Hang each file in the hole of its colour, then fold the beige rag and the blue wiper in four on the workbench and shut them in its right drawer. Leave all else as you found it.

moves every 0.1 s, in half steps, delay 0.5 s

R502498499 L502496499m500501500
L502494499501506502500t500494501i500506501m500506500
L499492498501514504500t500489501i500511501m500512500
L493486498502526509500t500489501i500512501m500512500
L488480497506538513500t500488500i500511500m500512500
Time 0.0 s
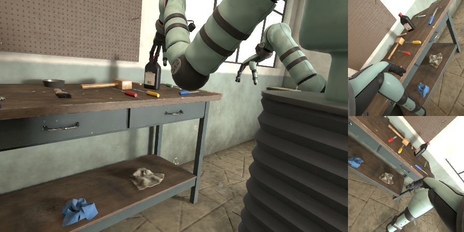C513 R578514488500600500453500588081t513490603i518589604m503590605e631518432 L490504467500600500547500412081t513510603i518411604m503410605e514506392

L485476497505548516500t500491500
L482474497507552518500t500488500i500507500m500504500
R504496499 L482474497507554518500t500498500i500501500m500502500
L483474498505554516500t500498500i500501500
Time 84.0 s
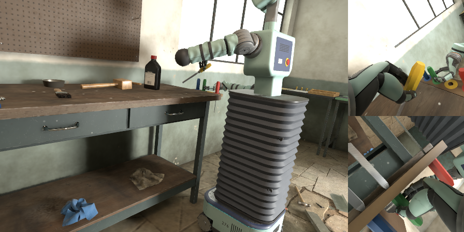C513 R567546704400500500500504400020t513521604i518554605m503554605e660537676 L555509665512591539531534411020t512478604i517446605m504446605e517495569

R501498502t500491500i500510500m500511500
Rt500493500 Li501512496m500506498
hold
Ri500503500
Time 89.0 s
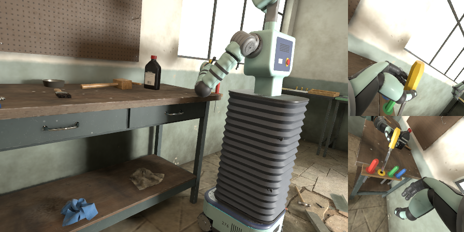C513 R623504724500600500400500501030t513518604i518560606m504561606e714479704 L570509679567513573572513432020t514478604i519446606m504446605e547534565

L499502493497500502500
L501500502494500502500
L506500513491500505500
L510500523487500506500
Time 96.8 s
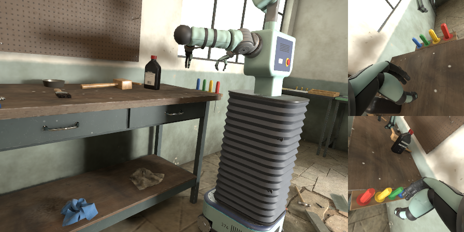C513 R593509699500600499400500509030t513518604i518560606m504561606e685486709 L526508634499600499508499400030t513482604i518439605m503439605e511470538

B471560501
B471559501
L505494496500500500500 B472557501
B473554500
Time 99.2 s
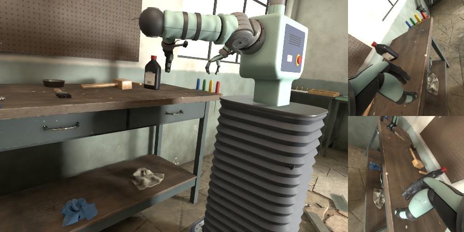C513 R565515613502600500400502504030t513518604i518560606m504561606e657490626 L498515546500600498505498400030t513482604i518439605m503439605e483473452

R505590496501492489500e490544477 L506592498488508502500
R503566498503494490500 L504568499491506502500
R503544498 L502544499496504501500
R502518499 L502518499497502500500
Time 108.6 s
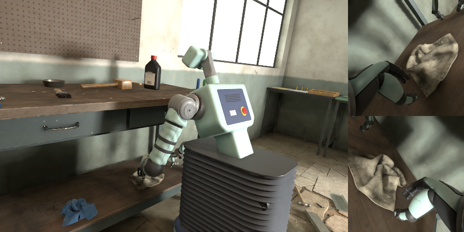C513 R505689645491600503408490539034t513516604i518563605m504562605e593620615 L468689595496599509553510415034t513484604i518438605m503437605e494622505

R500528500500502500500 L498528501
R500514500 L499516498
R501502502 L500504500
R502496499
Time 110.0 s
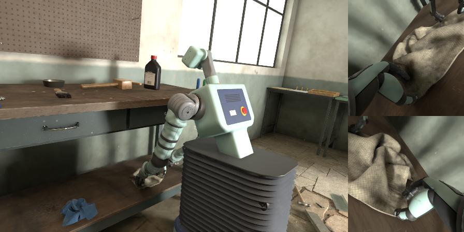C513 R498707648495600502410495543034t512516604i518563605m504562605e569613616 L466706600497600504559505420035t513484604i518437605m503437605e497621521

hold
R500496497 L502498499
R500498497 L502500499
hold
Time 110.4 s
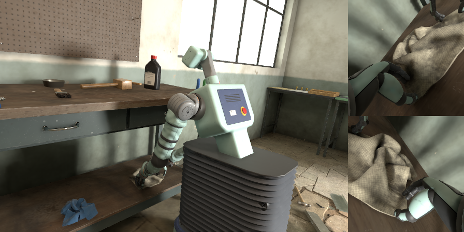C513 R498706648495600502410495543035t512516604i518563605m504562605e570614616 L466706600497600504559505420035t513484604i518437605m503437605e497621521

R503496498t500501501
R503498498 L500498500
Rt500504500i500496500m500496500 Lt500496500i500504500m500505500
Rt500505500 Lt500494500m500502500
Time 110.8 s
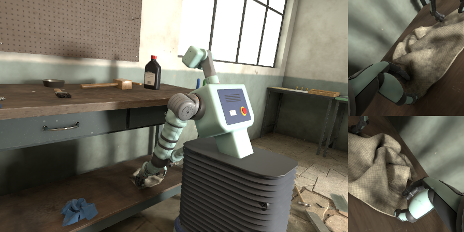C513 R498707648495600502410495543035t512515604i518563605m504562605e569613616 L466707600497600504559505420035t513484604i518437605m503437605e497621521

Ri500496500 L500500500t501487498i500508499m500504499
Rt501507499 Lt502480495i499512497m500506498
Rt502514497i500493498m500497499 L499498498i499511497m500507498
Rt502520495i499489497m500494498 Lt501489497
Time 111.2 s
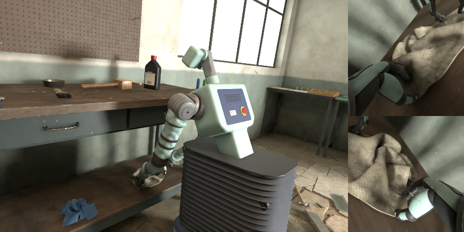C513 R498707648495600502410495543034t512516604i518562605m504562605e568612616 L466707600497600504559505420034t512484604i518438605m503438605e497621522

Lt500499500i500501500m500502500
Rt500507498i500495499 L502498499t499502502i500500501
Rt500499501i500499501m500499501 Lt499504502i501499501m500500501
R503494498t500496502i500501501 Lt499505502
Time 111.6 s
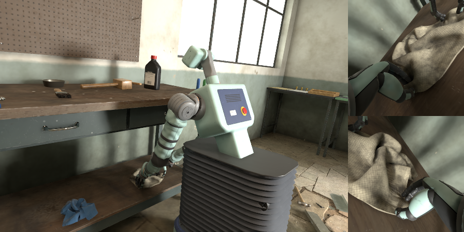C513 R498707648496600502410495543026t512520604i518559605m504558605e568612616 L466707600497600504559505420012t514470602i517448604m503443604e497621522

R503496498t500495502 Lm500500501
R502498499 Lt500504501i500499501
Ri500501501 L500500497t500504501
R503498498t500496501 Li500499501
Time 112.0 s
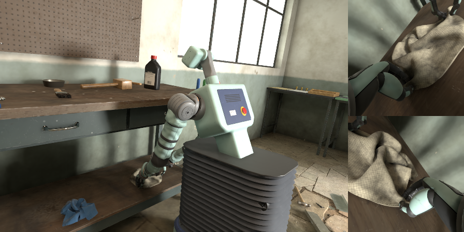C513 R498707648495600502410495543006t513534601i517551603m504553603e568612616 L466707601497600504559505420008t513468602i517449604m503446604e497621522

hold
R505498496t499496502i500502501m500501501 Lt500504501i500498500
Rt499499502i501499501m500498501 L500500500t499501502i500502501m500503501
Rt500500501i500499500m500500501
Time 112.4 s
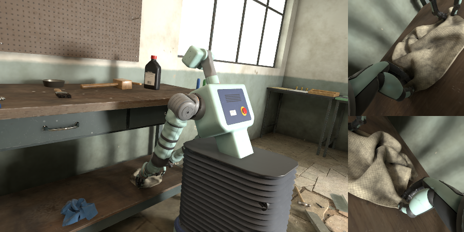C513 R498707648495600502410495543009t513530603i517552604m504552604e565611616 L466707600497600504559505420010t513470603i518448605m503446604e497621522

R506498495t501508497i500493498m500497499 Lt500502501i500499500m500499500
R506498495t501516494i499488496m500494498 Lt501492498i500506498m500503499
R505496496 Lt501485495i499511496m500506498
L500500497t502482493i499513495m501507498
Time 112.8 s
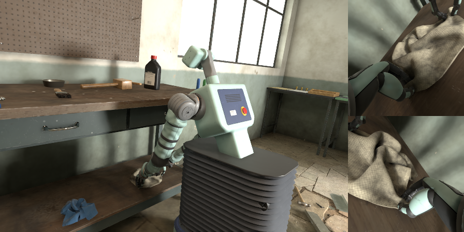C513 R497707648495600502410495543009t513530603i517551605m504552605e564610616 L466707600497600504559505420011t513471603i518448605m503447605e497621523

R503496498 L500498497i499511496
R503498498i500490496m500496498
hold
Rt502514494
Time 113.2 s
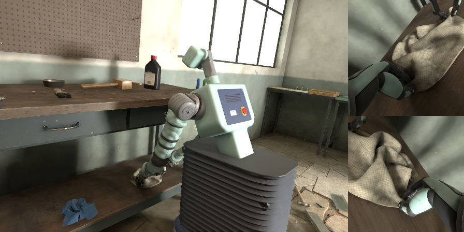C513 R498707648495600502410495543003t513533603i517548604m504549604e566611616 L466707601497600504559505420006t513469603i518451605m503449604e497621523

Lm500504499
Rm500496499
hold
R504494492 L500494497t502485494i500512496
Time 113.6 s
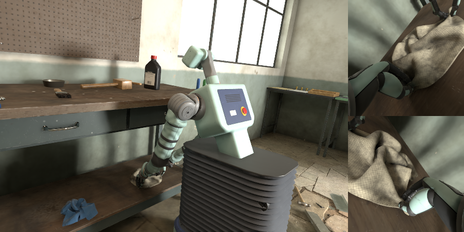C513 R498707648495600502410495544003t513533603i517548605m504549604e566611616 L466707600497600504559505420002t513467603i517452605m504452604e497621522

R504486489500498500500 L502484496
R508468494500500500500i500489496m500495498 L505468496
R511444494 L509448493t502484493m500504498
R514432489501500502500 L513436487500502500500
R520430484501496502500 L515432483501506502500
R530430474501490502500t501515494 L524432476503512500500
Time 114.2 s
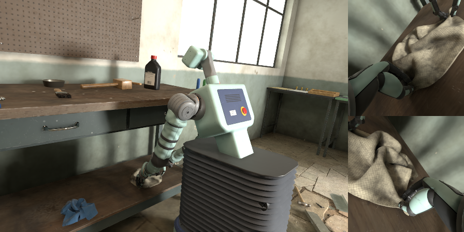C513 R498707647495600502410495543003t513533603i517548605m504549604e570614615 L466706600497600504559505420002t513467603i518453605m504453604e497621521

R546432458500484503500 L535434464503522500500
R560434444499476506500 L545434454504530502500e471486418
R569436435499472506500 L553436448506538501500e460476414
R573436431499470506500t501515494 L556438442506542501500e454468416
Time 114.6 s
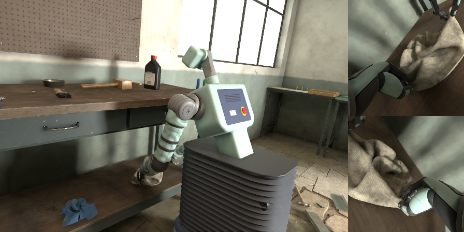C513 R501694645495600502410494542002t513533603i519548605m504548604e587620613 L468694598496600504558506419002t513467603i518453605m504453604e497623509

R575436430499468506500 L558438441506542498500
R575438430499466506500 L555438441506542498500
R575438430499468506500 L555436441506542501500
R573438431499468506500 L555438444506540501500
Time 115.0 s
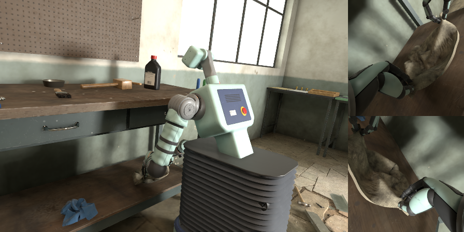C513 R511681636492600502405492530002t514533603i519548605m503548604e603622611 L476681590496600508543509410002t514467603i518453605m504453604e495622496

R570440434499470506500 L552440446504538499500
R560448444499474506500 L544450452504534499500
R543462461498480504500 L531464465504526499500
R525478477498488501500 L518478481502516499500
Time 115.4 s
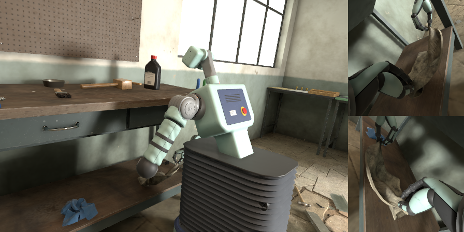C513 R529666619487599501401487504002t514534603i519548605m503548604e630616614 L490666576499599514509514401001t514467603i518452605m504453604e483611475

R511490488
L500496497
hold
R500498500
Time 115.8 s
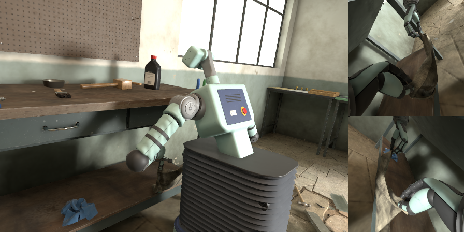C513 R542655608483599498403483485002t515534603i519548605m503548604e644607617 L499655566502599517485517403001t515467603i518452605m504454604e474600467

hold
hold
R498500501
hold
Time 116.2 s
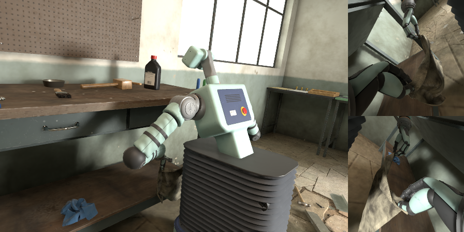C513 R543654606483599498403483483002t515534603i519548605m503548604e645606618 L500654565503599517482517403001t515467603i518452605m504454604e473598467

R500500500
hold
hold
hold
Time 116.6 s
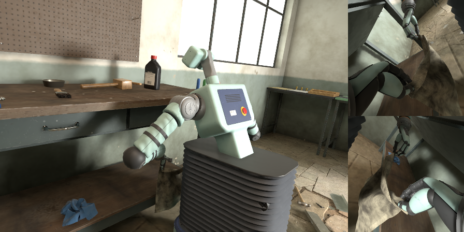C513 R543654606483599498403483484002t515534603i519548605m503548604e645606618 L500654565503599517482517403001t515467603i518452605m504454604e473598467

hold
hold
hold
hold
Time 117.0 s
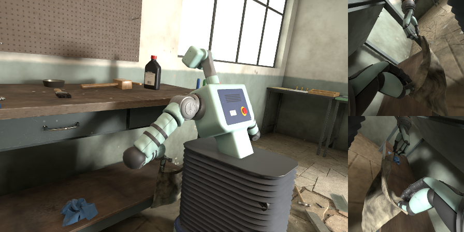C513 R543654607483599498403483484002t515534603i519548605m503548604e644606618 L500654565503599517482517403001t515467603i518452605m504454604e473598467

hold
hold
hold
hold
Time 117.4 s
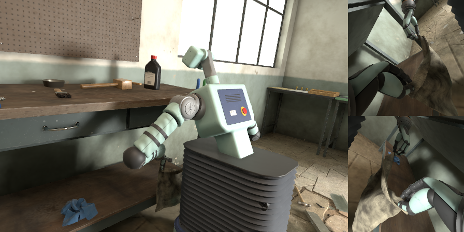C513 R543654607483599498403483484002t515534603i519548605m503548604e644606618 L500654565503599517482517403001t515467603i518452605m504454604e473598467

B497497504
B490487514
B481475527
B474465538
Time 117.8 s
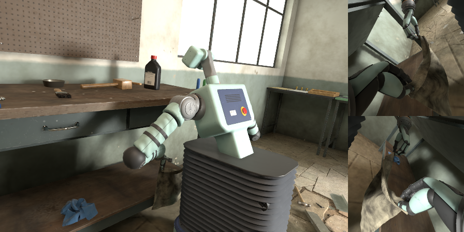C513 R543654607483599498403483484002t515534603i519548605m503548604e644606618 L500654565503599517482517403001t515467603i518452605m504454604e473598467

B470460543
B471462541
B477469534
B486479522
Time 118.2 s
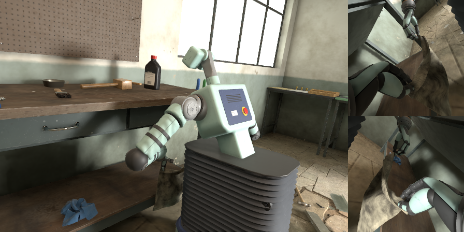C513 R545655605484599497404483479002t515534603i519548605m503548604e647606621 L505654562503599517486517402001t515467603i518452605m504454604e482598463

B494492508
hold
hold
hold
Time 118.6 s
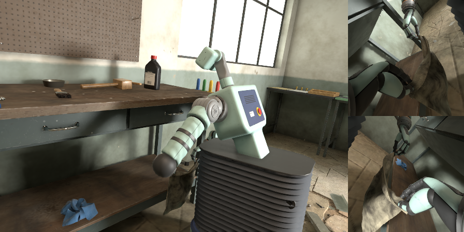C513 R555655603484599495407483468002t515534603i519548605m503548604e654606630 L520654555500599517498517401001t514467603i518452605m504454604e509598454

R504496502
hold
hold
hold
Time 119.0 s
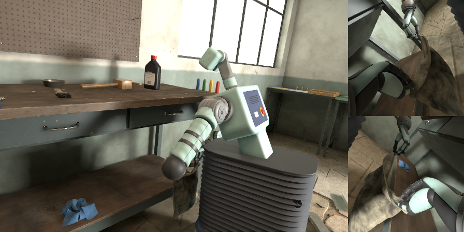C513 R556655602484599495407483467002t515534603i519548605m503548604e655606632 L522654554500599517500517401001t514467603i518452605m504454604e513598453

hold
R501494502 L501494502
R501484502e492488509 L500484500e498488504
R500472500501500502500e490470510 L500472500501500502500e502474503
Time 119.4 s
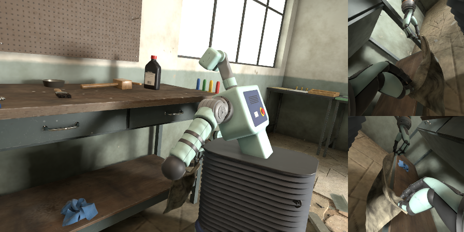C513 R556654603484599495407483467002t515534603i519548605m503548604e655605632 L522654554500599517499517401001t514467603i518452605m504454604e513598453

R500462500e489456509 L503460500e504458505
R502454499e491448507 L503454500e502450506
R502446499e492442509 L501446502e501446504
R503446500500500500500e492442509 L500446500e501444504
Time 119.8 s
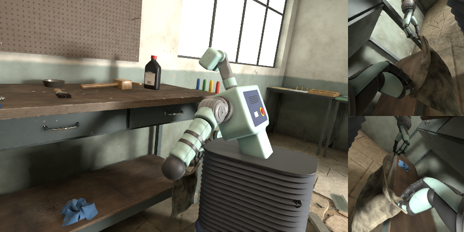C513 R556653603484599495407483467002t515534603i519548605m503548604e655604633 L522653555500599517499517401001t514467603i518452605m504454604e513598453

R501450502e491444507 L502450499501500502500e499444506
R501456502e491446505 L503454500e499446506
R502458499e491448502 L503456500e501448507
R502458499e491448502 L503456500e501450507
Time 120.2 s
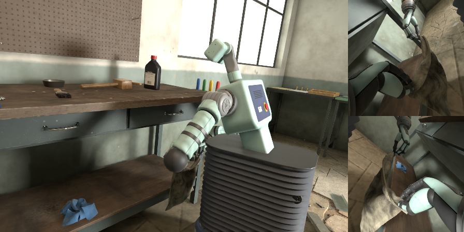C513 R556643603483598495407482467002t515534603i519548605m503548604e655593634 L521643555499598518499518402001t514467603i518452605m504454604e514587453

R503458500e491448502 L503458500e502450509
R503458500e491448502 L502460499e502450509
R503458500e491448502 L502458499e501448507
R502458499e490448503 L503456500497500500500e499448508
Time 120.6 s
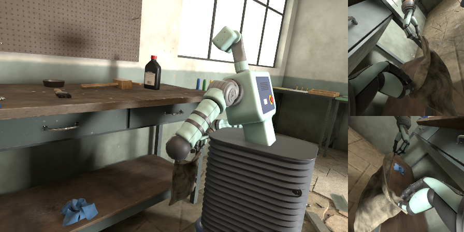C513 R556633603483598496407482467002t515534603i519548605m503548604e654581634 L521633555499598519499519402001t514467603i518452605m504454604e516575453

R503458500e490448503 L503458500e499448508
R503460500e490450500 L503460500e501450507
R503460500e490450500 L503458500e501450507
R502460499e488450502 L503458500e501448507
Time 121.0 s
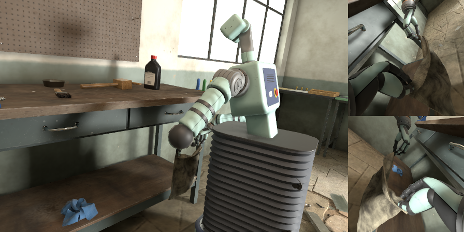C513 R556625603483598496407482467002t515534603i519548605m503548604e654572634 L521625555499598519499519402001t514467603i518452605m504454604e517567453

R503458500e488448502 L503458498e498448507
R504460499e490450503 L503460498e498450507
R504464499499500498500e488452502 L503464500499500498500e499452508
R504474499e486454498 L504472499e502456512
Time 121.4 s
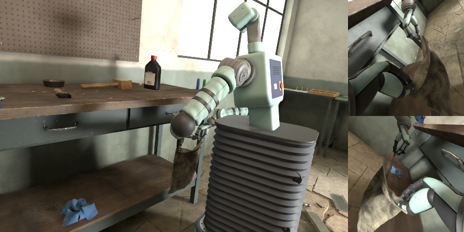C513 R556615603483598496407483467002t515534603i519548605m503548604e653558634 L521615555499598518499518402001t514467603i518452605m504454604e518553454

R502482499e486468501 L504482499e500468510
R503492500
R503498500
hold
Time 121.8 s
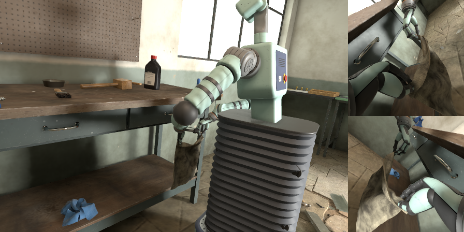C513 R556607603483599495407483467002t515534603i519548605m503548604e652546634 L522607555500599517499517401001t514467603i518452605m504454604e519543455

hold
L503494500
hold
hold
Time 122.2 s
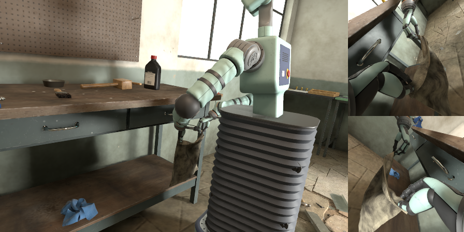C513 R556606603484599495407483467002t515534603i519548605m503548604e651542634 L522606554500599517499517401001t514467603i518452605m504454604e520539456

hold
hold
hold
hold
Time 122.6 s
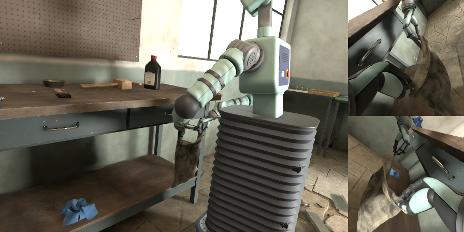C513 R556606603484599495407483467002t515534603i519548605m503548604e651542634 L522605554500599517499517401001t514467603i518452605m504454604e520539456

hold
R503478500500502497500 L500478500497502500500
R503454498501504494500 L497454500493504501500
R503424495501506489500 L493424501488506502500
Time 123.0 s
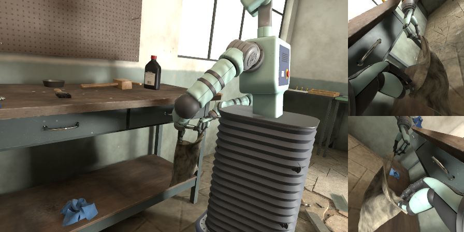C513 R556606603484599495407483467002t515534603i519548605m503548604e651542634 L522605554500599517499517401001t514467603i518452605m504454604e520539456

R504400492503508482500 L490398503483508501500
R505384491505508481500 L487384503478510502500
R507376492505510481500 L487378503478510502500
R507374492504510479500 L488374502478510502500
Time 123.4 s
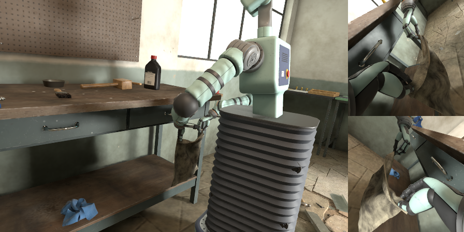C513 R557601603486599496406485468002t515534603i519548605m503548604e652542634 L521601554500599515498515401001t514467603i518452605m504454604e517536456

R504374492504510479500 L486374501478512502500
R499376496505510481500 L481376505480510501500
R492380503503510485500 L476378509484504500500
R476386514501512492500 L465384517490498500500
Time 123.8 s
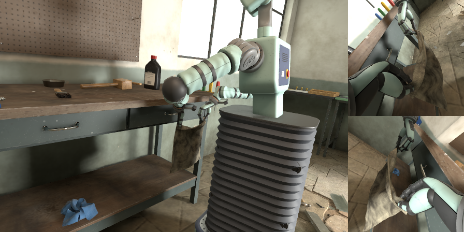C513 R558578601500600499403499475002t515533603i519548605m503548604e647535641 L518578554499600501491501400001t515467603i518452605m504454604e504520460

R460390524500516497500 L454390529497492500500
R451394534498516501500 L446394535502486499500
R443400540499518506500e454440506 L440400537507482499500
R442406546500522510500e459452500 L438406541510478500500
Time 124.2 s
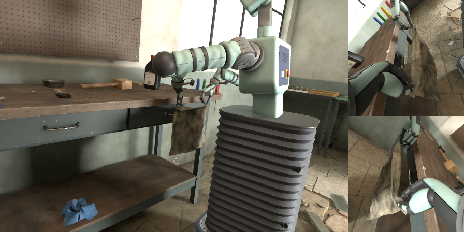C513 R558551600513599502402513483002t515533603i519548605m503548604e630520651 L513551555498599487486487402001t515467603i518452605m504454603e495499466

R443414550502528512500 L439412546511472501500
R444424555502534516500 L441422552515466503500
R443432560505540519500m500495498 L440432556518460506500
R443440563506542521500 L439440559519458508500
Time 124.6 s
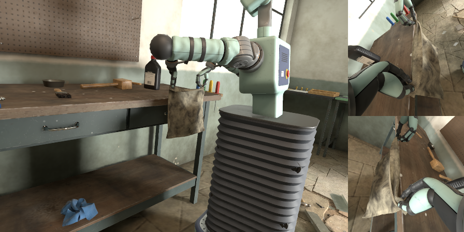C513 R546529607513599500401513495002t514533603i519548605m503548604e619502655 L501529562500599488495488401001t514467603i518453605m504454603e493487471

R444452565506540521500 L440450560521460507500i498512495
R447476562506532521500e471512490 L442474559519466508500
R448498560508524519500e469530486 L444498558517474509500
R446518558508518517500 L446516558517482509500t502484494
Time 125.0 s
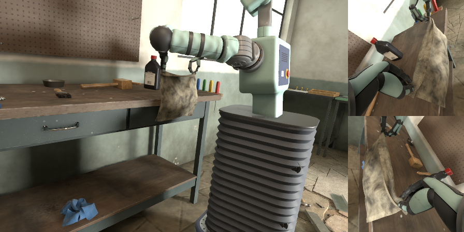C513 R533512619502600500402502520002t513533603i519548605m503548604e613492655 L487512573500600498520498402001t514467603i519453605m504454604e492480479

R448530557510514515500 L447528555516486510500
R448534557511512517500 L447532555517488512500
R450534555511512517500 L450534555517488512500
R455534549510510515500 L455534549513490510500
